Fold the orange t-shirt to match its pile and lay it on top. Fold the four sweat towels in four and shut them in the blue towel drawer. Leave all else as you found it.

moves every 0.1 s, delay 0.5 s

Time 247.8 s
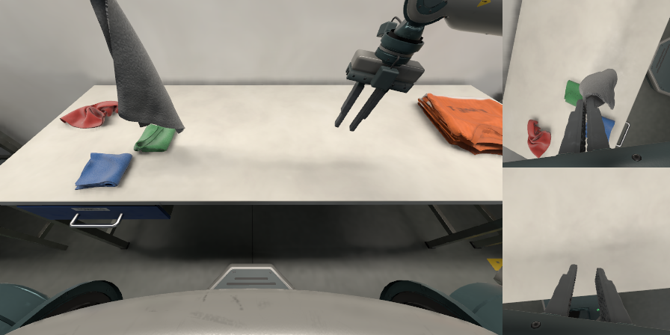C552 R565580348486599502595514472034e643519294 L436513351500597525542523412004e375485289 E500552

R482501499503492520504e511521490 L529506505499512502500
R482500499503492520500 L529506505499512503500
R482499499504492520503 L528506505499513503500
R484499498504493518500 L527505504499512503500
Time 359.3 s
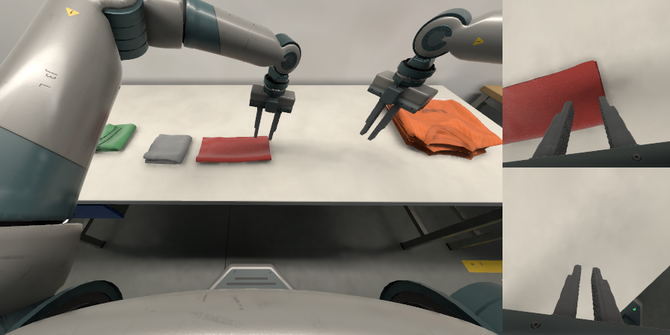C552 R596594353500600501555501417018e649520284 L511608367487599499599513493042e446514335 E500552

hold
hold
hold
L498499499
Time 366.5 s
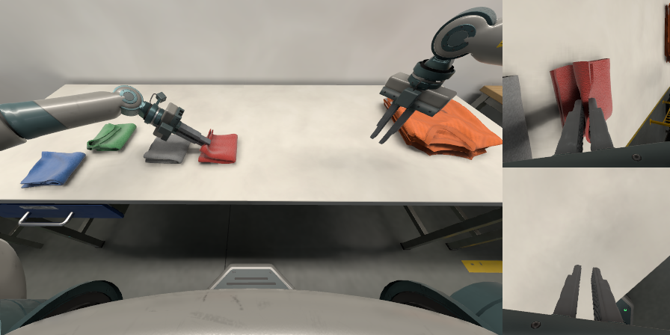C552 R600593349500600500558500419018e651522281 L458616365576565501565424501009e354555300 E500552

hold
hold
L501499499
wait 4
L503496499500500500516
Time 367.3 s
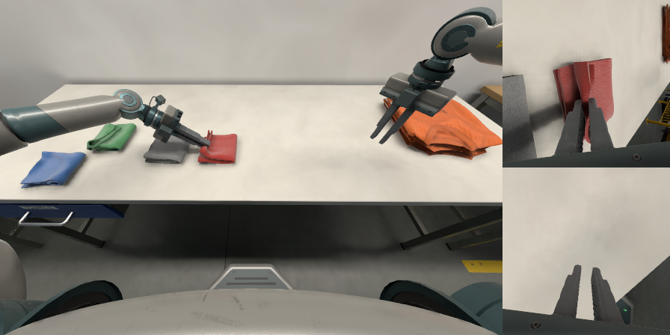C552 R600593349500600500558500419018e651522281 L458616365576565501565424501009e354556299 E500552

L505493499500500500531
L507491499
L507491499500500500515
L508491499
L507491499
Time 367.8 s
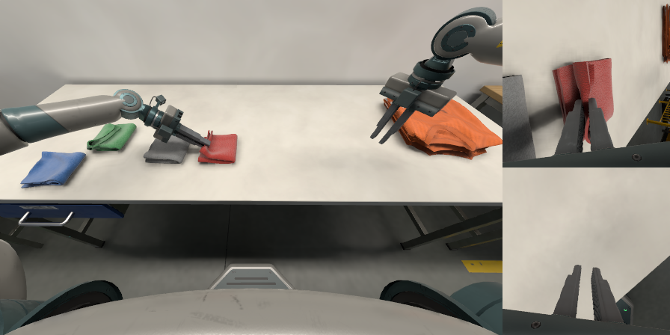C552 R600593349500600500558500419018e651522281 L458616365576565501565424501017e354556300 E500552

L506493499
hold
hold
hold
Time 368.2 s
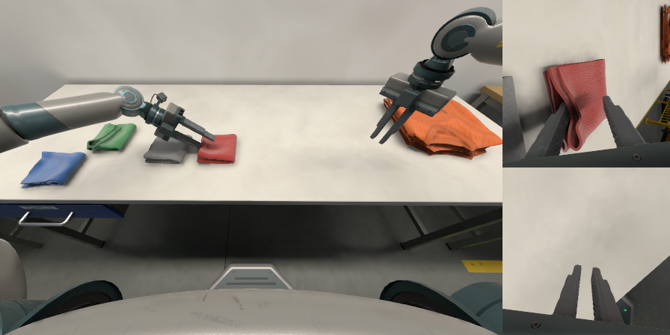C552 R600593349500600500558500419018e651522281 L461613365576565501565424501055e355555301 E500552

hold
L495498499
L490497499e498497498
Re499498502 L482495499
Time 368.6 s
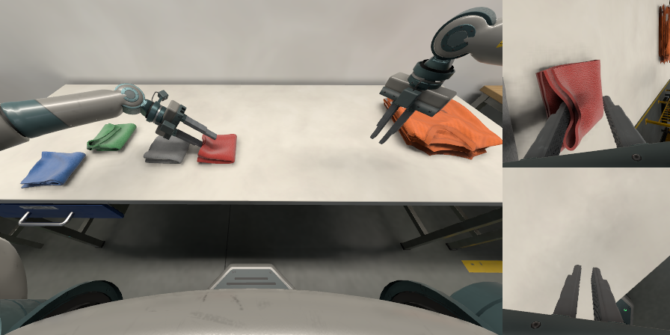C552 R600593349500600500558500419018e651522281 L462612365576565501565424501055e355554301 E500552

L477492499
L474489499
L474487499
L476482499
L479479499
L483479499
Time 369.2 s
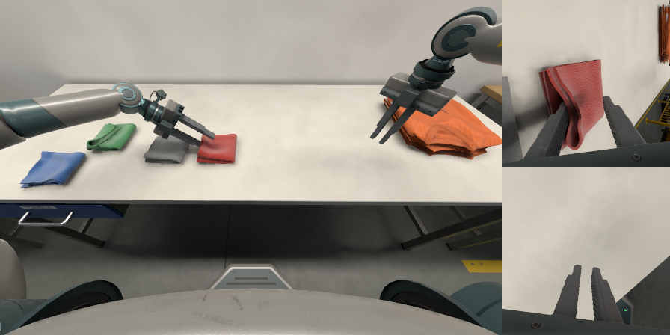C552 R600593349500600500558500419018e651521281 L459611365576565501565424501055e353553299 E500552

L488482499
L492488499
hold
hold
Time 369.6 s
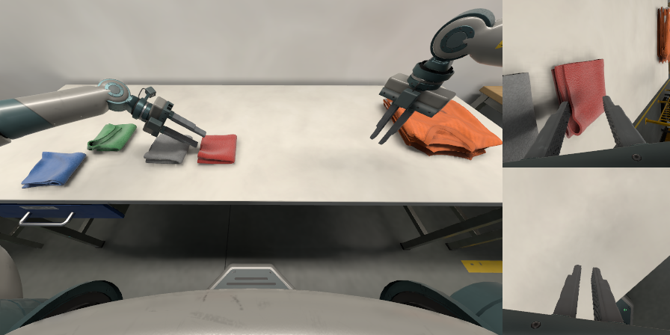C552 R600594349500600500558500419018e651522281 L451608365576564501564424501055e351552295 E500552

hold
hold
R500497499 L500497499
R500491499e499490502 L500491499e501492502
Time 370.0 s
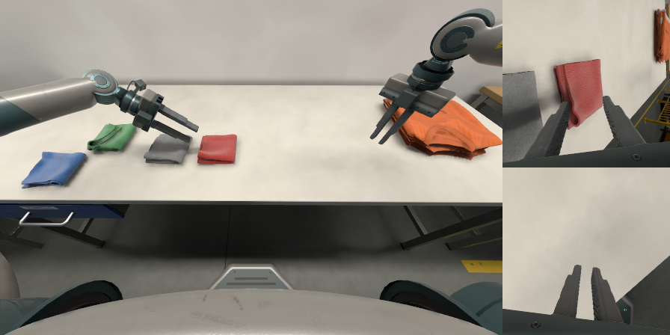C552 R600594349500600500558500419018e651522282 L447603365576565501565424501055e349551293 E500552

R500481499e499480502 L500481499e501482502
R500471499e499471502 L500471499e501472502
R500465499e498467502 L500465498e501468502
R500463499e498467501 L500463498e501468502
R500466499e498470502 L500467499e501471502
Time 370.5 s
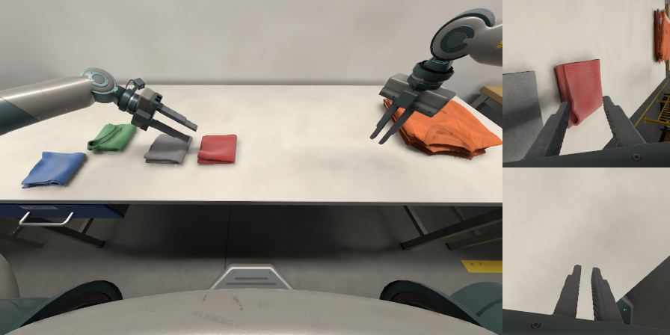C552 R600594349500600500558500419018e651522281 L447602365576565501565424501055e349550293 E500552

R500472499e499472502 L500472499e502473502
R500480499e499477503 L500480500e502478503
hold
L500495499
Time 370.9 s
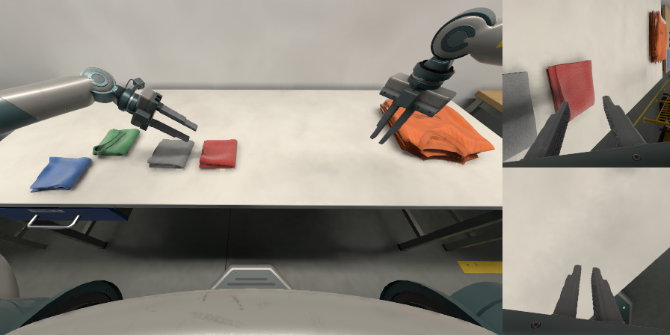C552 R600593349500600500558500419018e651521281 L447601365576565501564424501055e349550293 E500552

hold
hold
B500500501
B500500510
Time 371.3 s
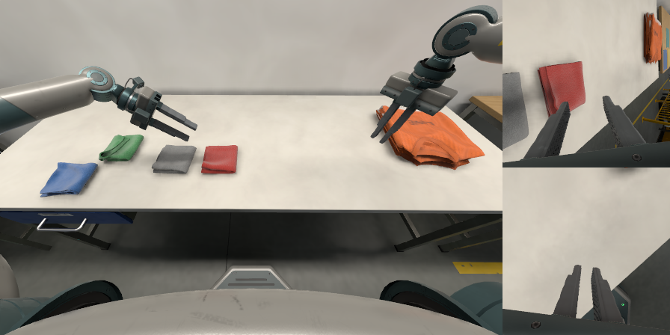C552 R600594349500600500558500419018e651521281 L447602365576565501565424501055e349551293 E500552

B500500526
B500500545
B500500557
B500500563
L500499499 B500500562
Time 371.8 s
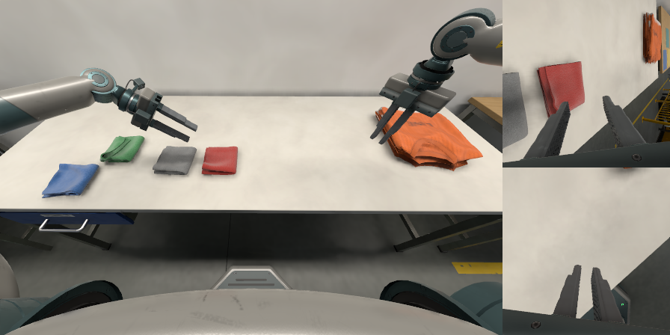C552 R600594349500600500558500419018e651521282 L447602365576565501565424501055e349550292 E500552

B500500555
B500500541
B500500522
hold
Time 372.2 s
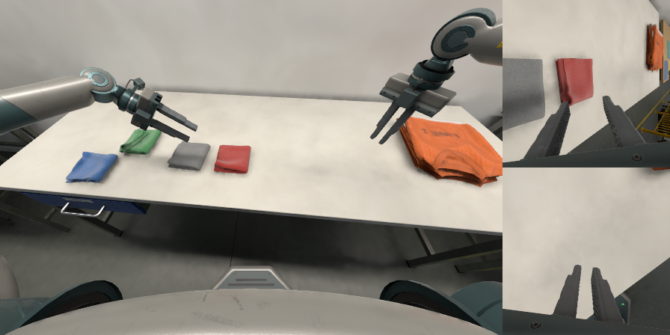C552 R600594349500600500558500419018e650521285 L447602365576565501565424501055e348550289 E500552

hold
hold
hold
hold
